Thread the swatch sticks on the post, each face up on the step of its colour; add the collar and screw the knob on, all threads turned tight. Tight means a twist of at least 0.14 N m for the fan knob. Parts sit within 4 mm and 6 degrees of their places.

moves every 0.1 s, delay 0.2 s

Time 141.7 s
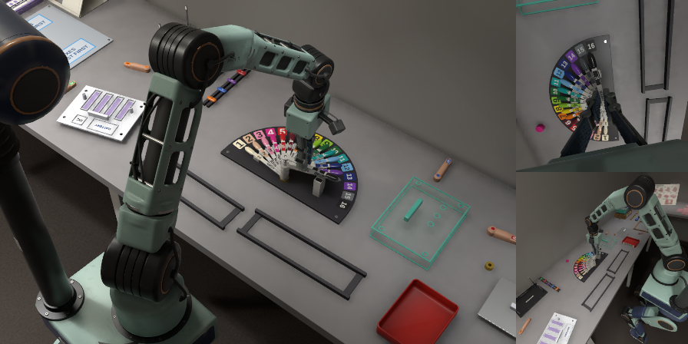C549 R532781505499600501450500413009e478664454

R500501500499500500500
R500502500
R500504501500499500500
R500506500500499500500
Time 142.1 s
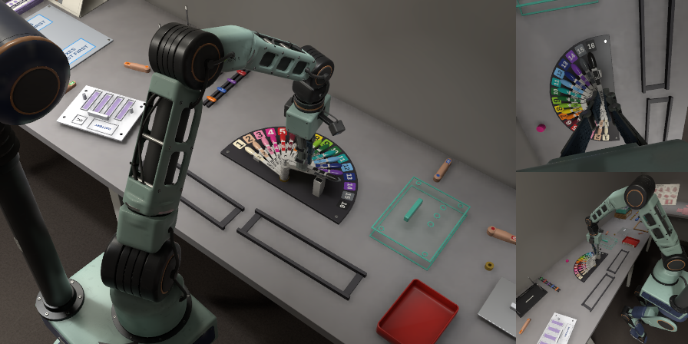C549 R532781505499600501449500414009e478664454

R500508500
R500509500
R500509500
R500508500
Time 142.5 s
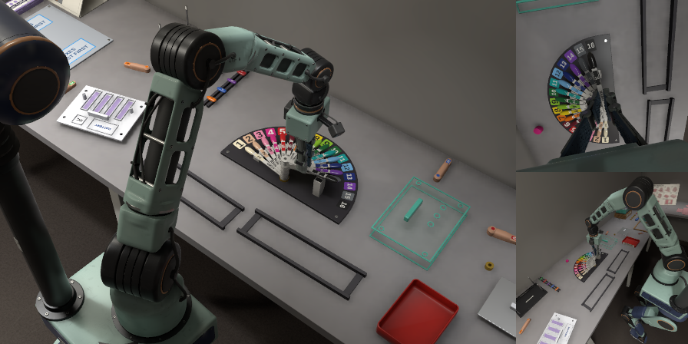C549 R532783505499600500450500413009e479665456

R500506500
hold
hold
hold
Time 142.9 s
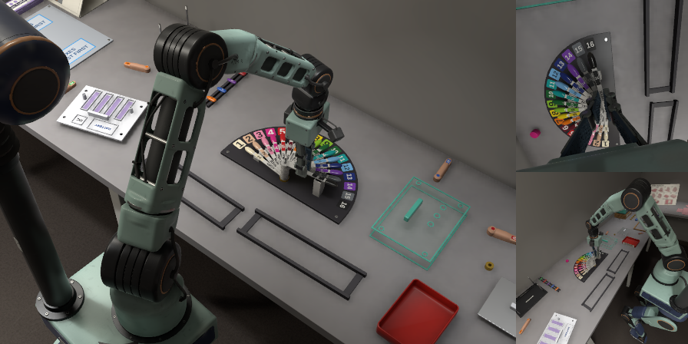C549 R532787505499600500450500413009e480667457

R500500500500500500514
hold
hold
hold
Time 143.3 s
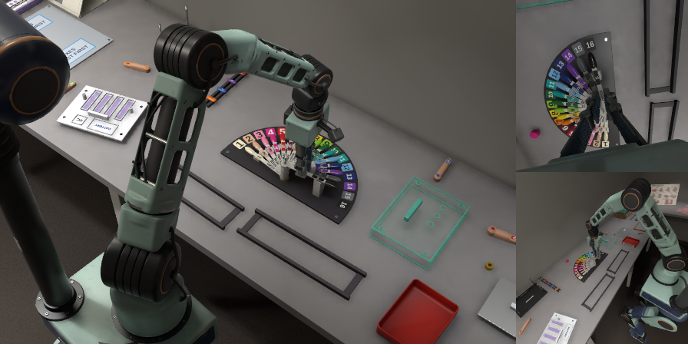C549 R532787505499600500450500413015e480667457

R500497500
R500491500
R504482498500499500511
R511474494500498500500
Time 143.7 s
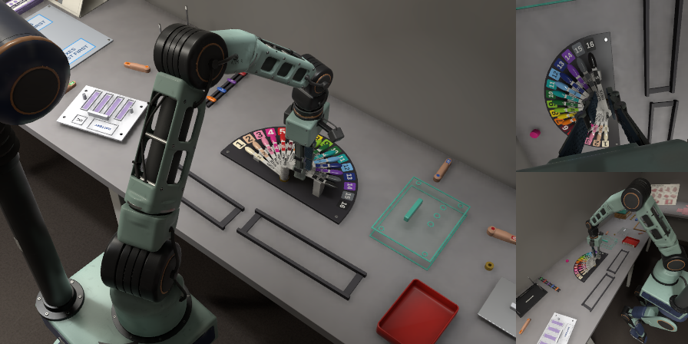C549 R532786505499600500450500413023e480666457

R523477487500495499500
R536488480499492498500
R544498476499491498500
R547501474500490498500
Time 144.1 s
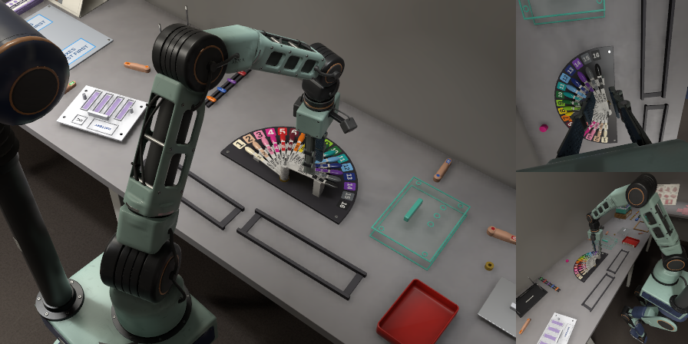C549 R540777501501600501455501411034e480663452

R547500474500490497500
R547500474499490497500
R546501475499489498500
R547501474500489497500
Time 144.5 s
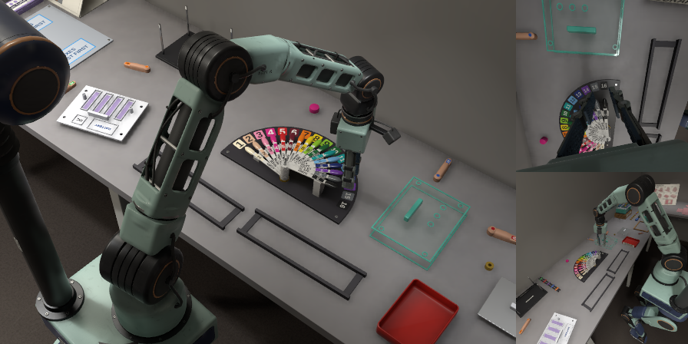C549 R563776488504600500471502404034e492667449

R547500473500490497500
R546500475500490497500
R546500475499490497500
R547500474499490497500
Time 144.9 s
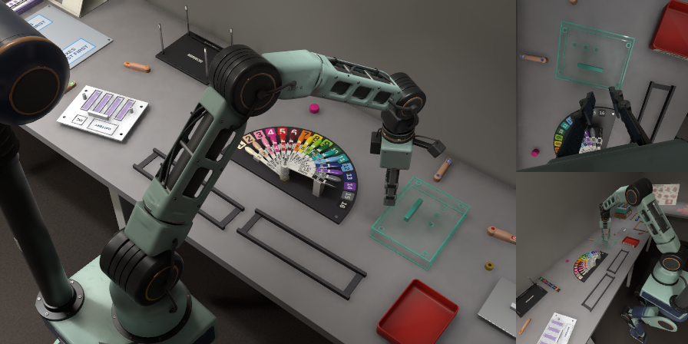C549 R581776478507600501485502401034e501670447

R546500475500490497500
R546501475500490497500
R546500475500490497500
R547500475500490497500
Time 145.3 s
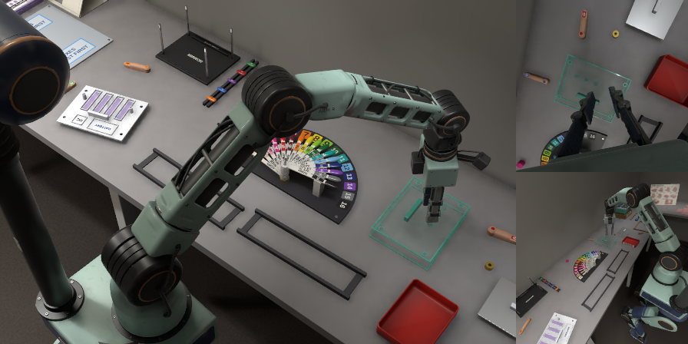C549 R601777467511599502500502400034e513677442

R547502475500490497500
R546506475500490497500
R540513479500491498500
R531523484500493498500
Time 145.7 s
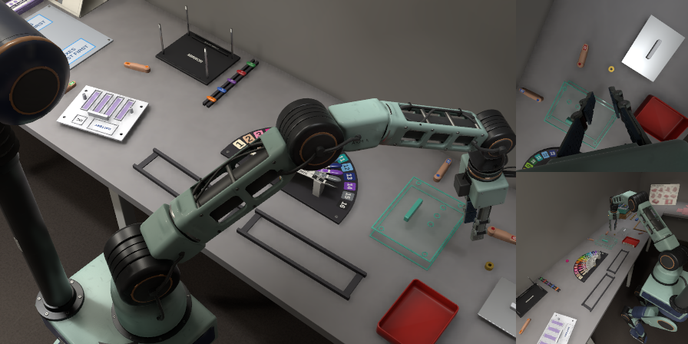C549 R625777454514599504518501402034e530693433

R520527491500496498500
R509521496500498498500
R502512500
hold
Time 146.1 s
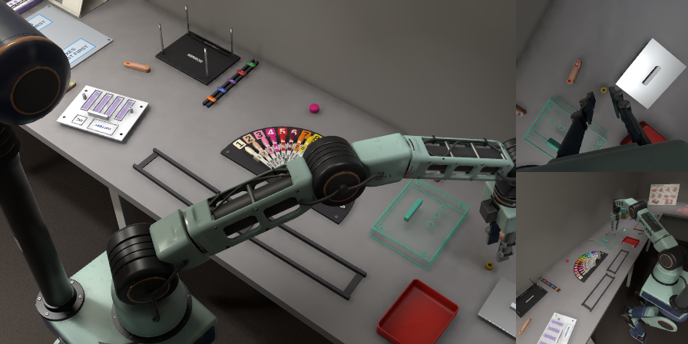C549 R634787449516599505525501403034e538705429

hold
hold
hold
R500503500
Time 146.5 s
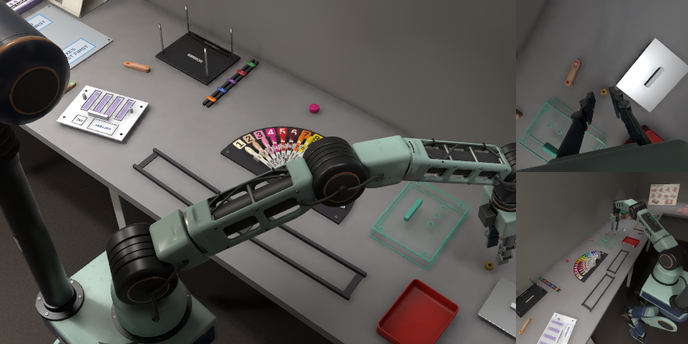C549 R634788449516599505525501403034e538705429

R500507499
R500513499
R500518499
R500521499
R500520499
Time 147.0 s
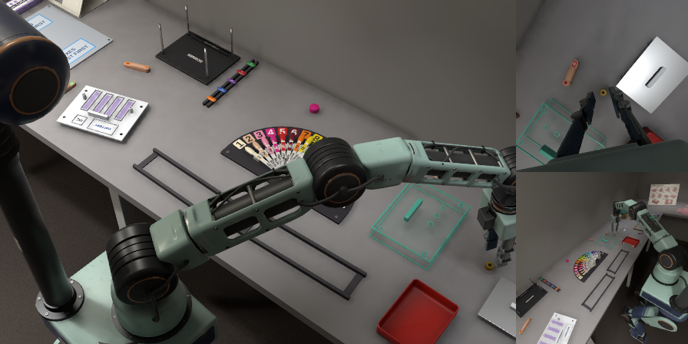C549 R634791449516599505525501403034e538706430

R500514500
R500508500
R500504500
hold
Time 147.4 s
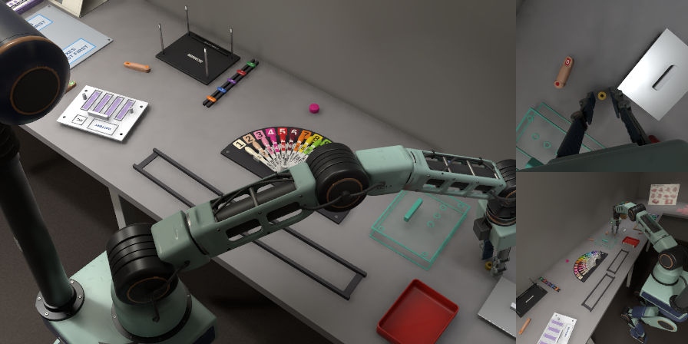C549 R634800449516599505525501403034e539709430

hold
R500500500500500500474
hold
hold
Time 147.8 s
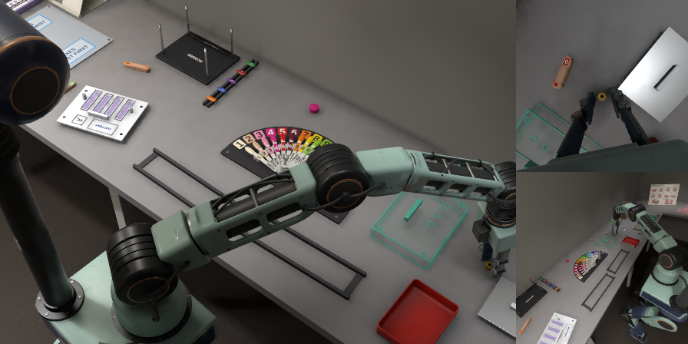C549 R634801449516599505525501403034e539709430

hold
hold
hold
R500498500
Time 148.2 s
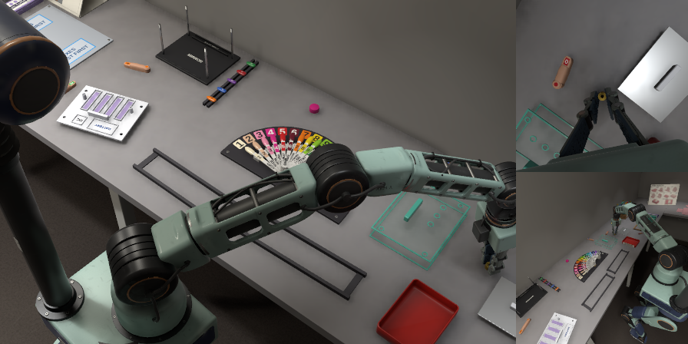C549 R634801449516599505525501403017e539709430

R500493500
R500486500
R500474500
R500461501
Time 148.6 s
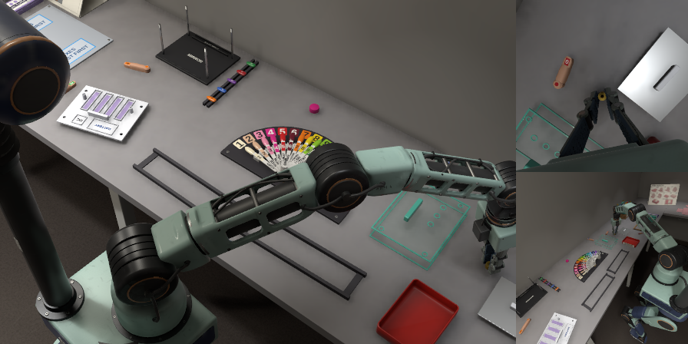C549 R634799449516599505525501403017e539709430

R496453503
R491452505
R479459511
R467471517e472459514
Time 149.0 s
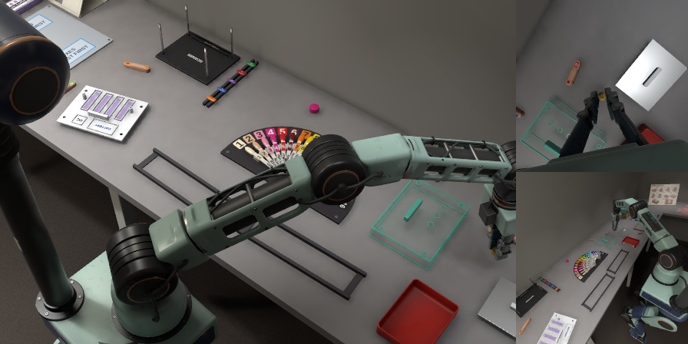C549 R633784449517598505525501403017e537702429

R460484522500501501500
R456494524
R454500525
R453500525500501500500
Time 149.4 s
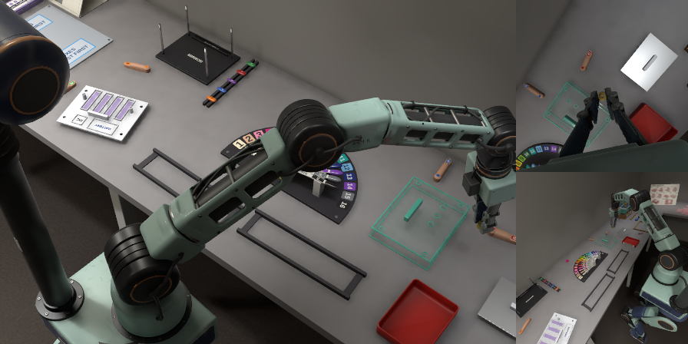C549 R620771456517598505524501403017e525685434

R454500525
R454499525
R455500525
R454500526500501501500
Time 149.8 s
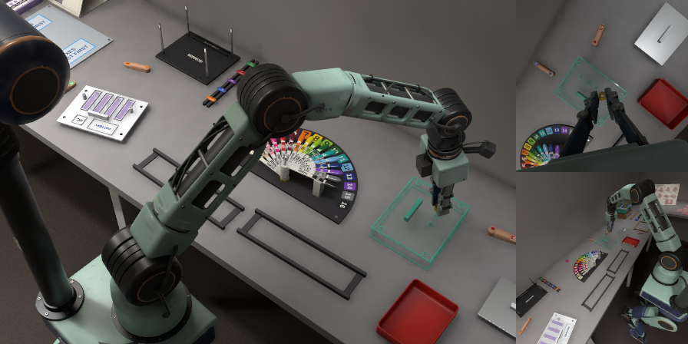C549 R597771469517598505524501403017e506669439

R454499526
R454499526
R454500525
R455500525500501501500
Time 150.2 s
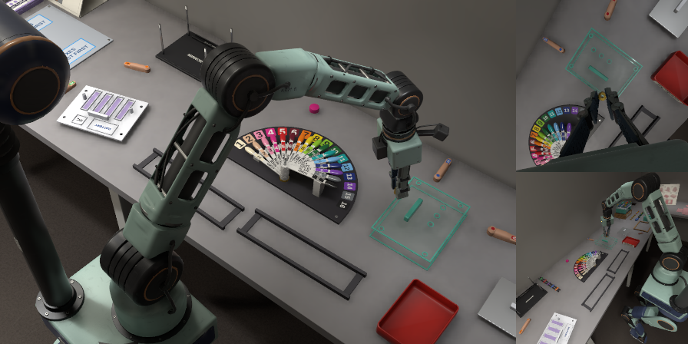C549 R580770479517598505523501403017e497664441

R454500526
R454500526
R454500526
R454500526500501501500
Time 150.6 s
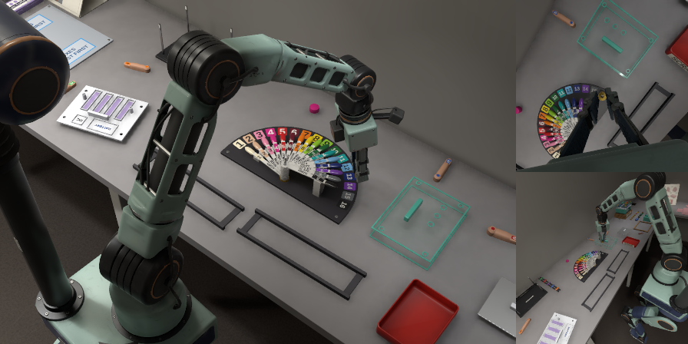C549 R559771490517599504522501402017e485660442

R454500526
R455501525
R458501524
R464503520
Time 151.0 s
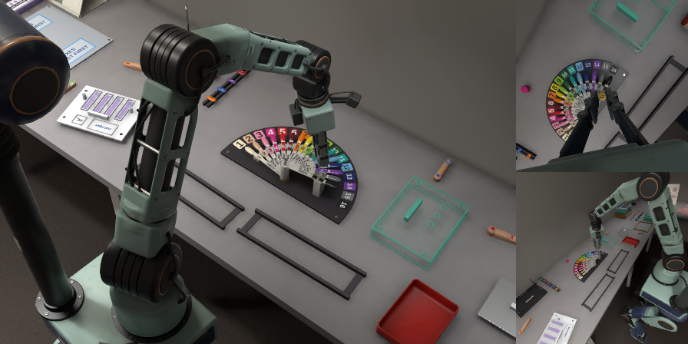C549 R539771502516599504521500402017e476657444

R475505514
R486507508
R495505503
hold
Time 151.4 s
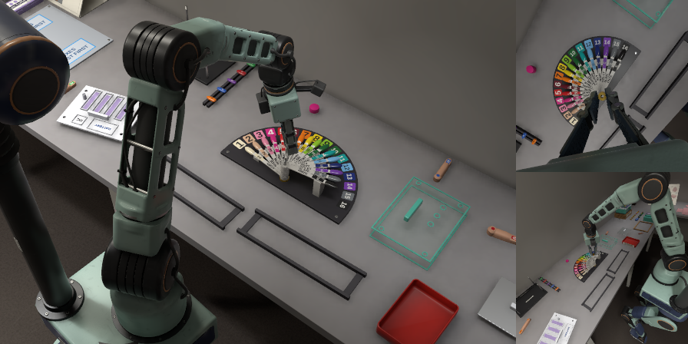C549 R523772511516599504521500402017e470657446

hold
hold
R500502500
R500505500
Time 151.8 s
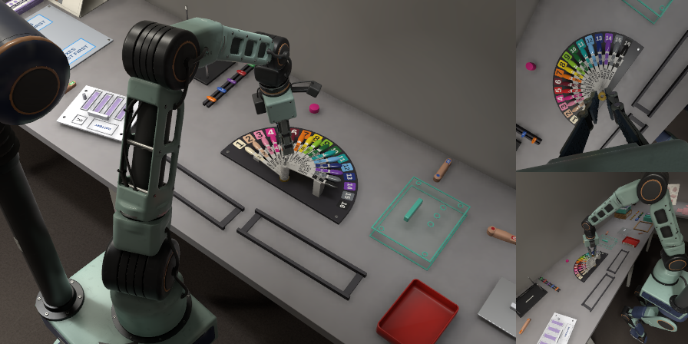C549 R522773511516599504521501402017e470658447

R500510500
R500514500
R500514500
R500512499
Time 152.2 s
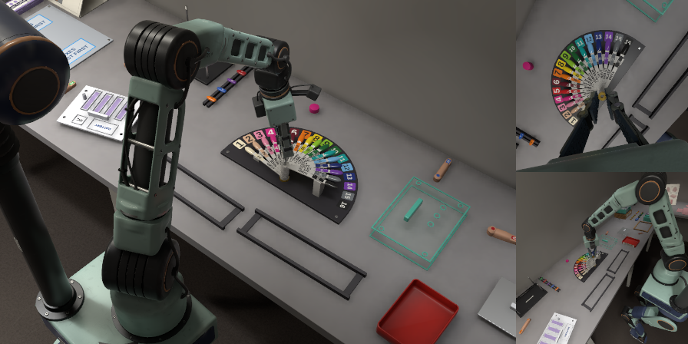C549 R522776511516599504521500402017e470658448

R500510499
R500509500
R500509500
R500509500
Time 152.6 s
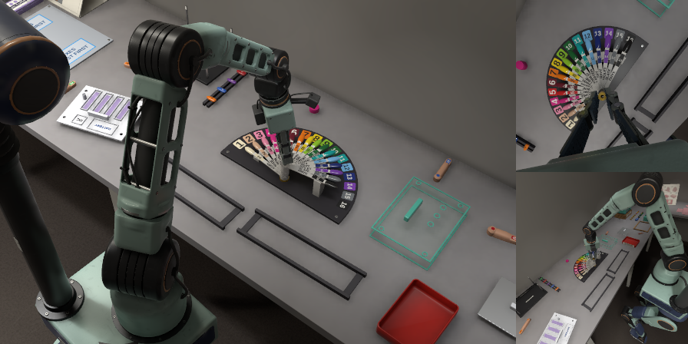C549 R522782511516599504521501402017e471660450

R500507500
R500505500
R500503500
hold
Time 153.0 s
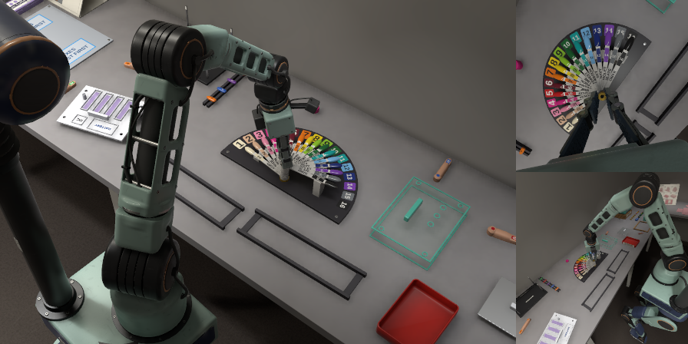C549 R522785511516599504521501402017e472661452

hold
hold
R501500500500500500517
hold
R500500500
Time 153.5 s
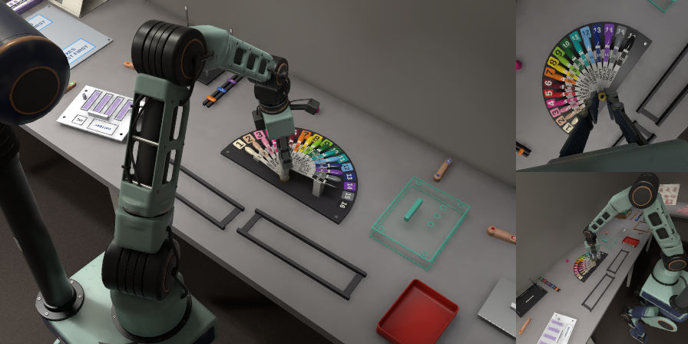C549 R522786511516599504521501402017e472661453

hold
R500496500
R500490500
R502483506500498499512
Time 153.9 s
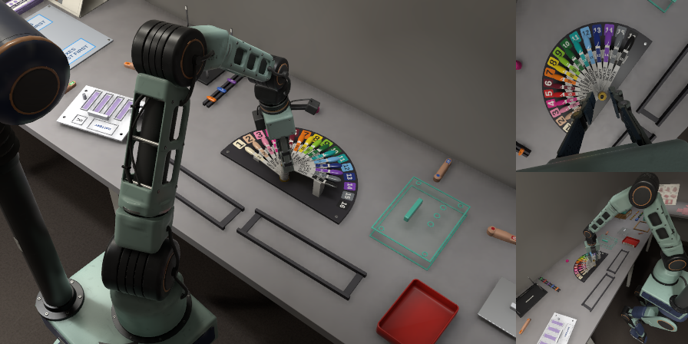C549 R522786511516599504521501402034e472662453

R505478516500494499500
R510482527500489499500
R514492537501485499500
R515500544501482499500
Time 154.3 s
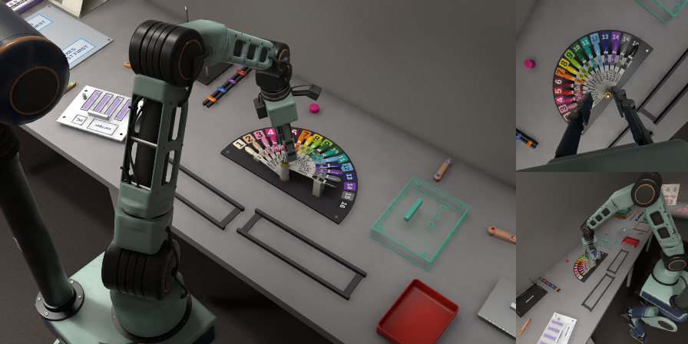C549 R523777516517598505527501404046e471660451

R516501545502481499500
R516501545502481498500
R516501545502481498500
R515501545502481498500
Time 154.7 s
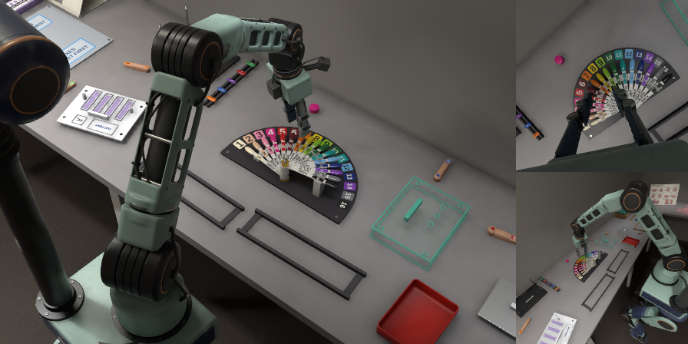C549 R530776534516598511552501415046e478667459

R516500545502481498500
R515502545502481498500
R515504545503481498500
R514511542503483498500
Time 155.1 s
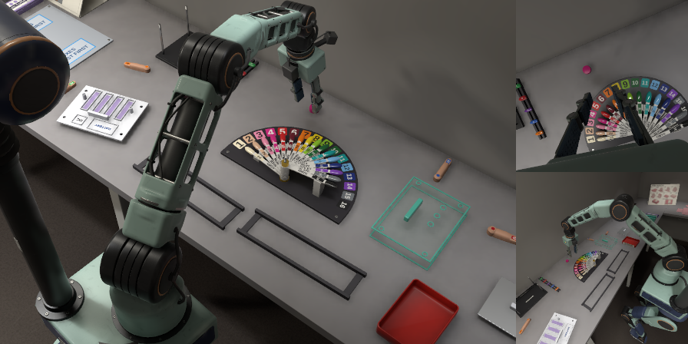C549 R537776554514598517574501433046e487679468

R512522536502486499500
R508526524501490499500
R504521511
R500511503502499499500
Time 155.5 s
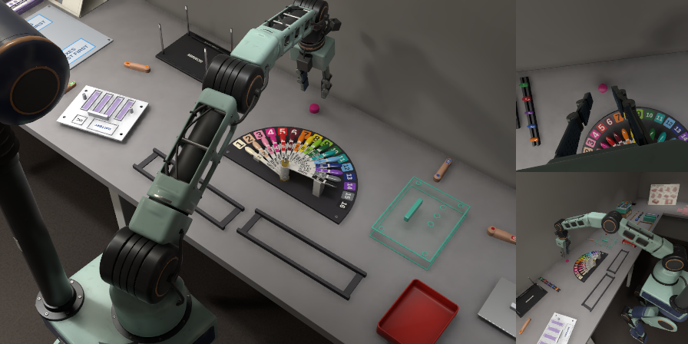C549 R543783570511597522588501452046e495699477

R500505501
hold
R500500500500500500500
hold
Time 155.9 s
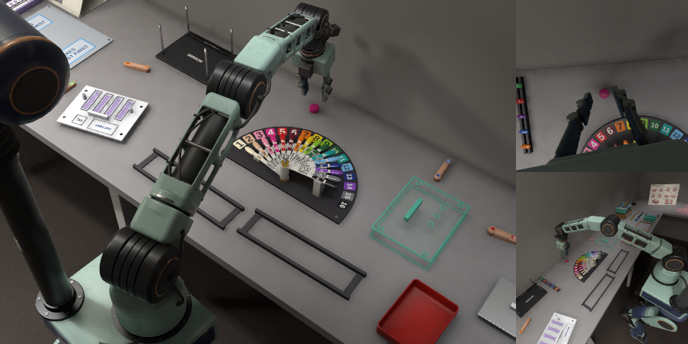C549 R544788572511597524589501454046e496704479

hold
R500503500
R501507499
R501513498
R501517498
R500520499
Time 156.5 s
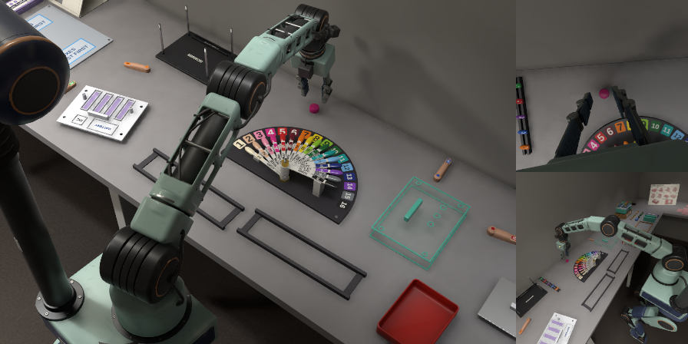C549 R544790572511597524589501454046e497705479

R500519500
R500514500
R500509500
R500504500
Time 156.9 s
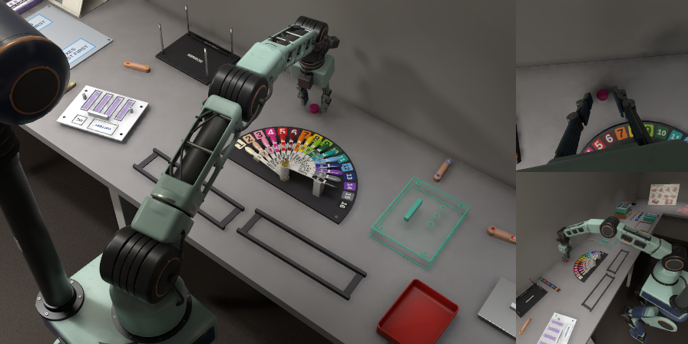C549 R544797572511597524589501454046e497708480

R500501500
hold
R500500500500500500468
hold
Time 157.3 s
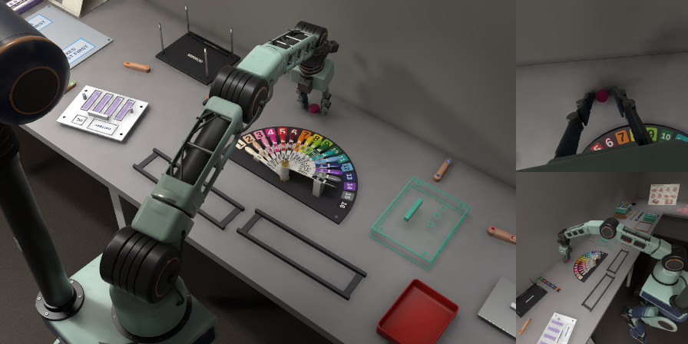C549 R544800572511597524589501454046e497709480

hold
hold
hold
hold
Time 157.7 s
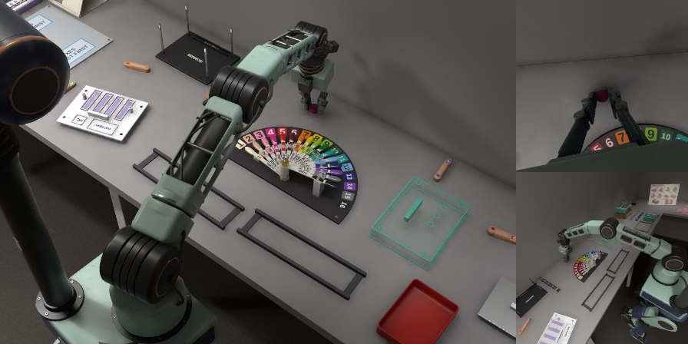C549 R544800572511597524589501454027e497709480

R500496500
R500490500
R500478500
R500465500
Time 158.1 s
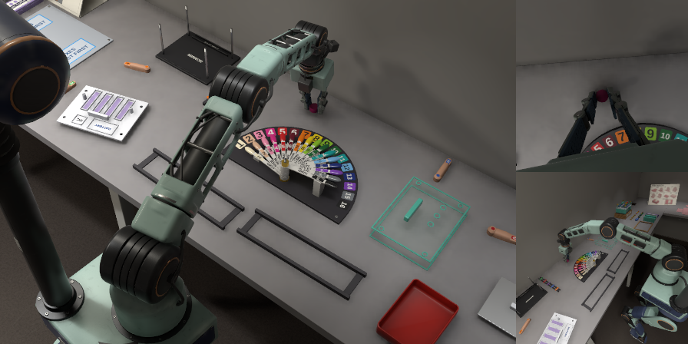C549 R544799572511597524589501454026e497708480

R499455496500499500500
R496451489500496500500
R493459477499492501500
R488474462499487501500
